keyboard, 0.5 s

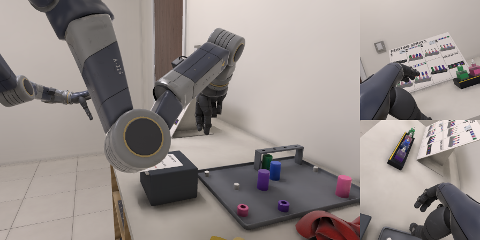R 70 185 666, 1 100 -7, -14 7 99, 30, tips 15 24 124, 24 69 125, 6 69 125, -10 40 66, -21 39 59. L -363 220 1110, 73 66 -15, -67 66 -33, 96, tips 15 12 123, 21 -106 124, 4 -106 125, -13 -107 122, -28 -104 102. Base. Camera 1149, 0 24 97, 100 -1 0

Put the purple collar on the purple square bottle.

R> d77 f1 s104 k2 q38 l1 z2
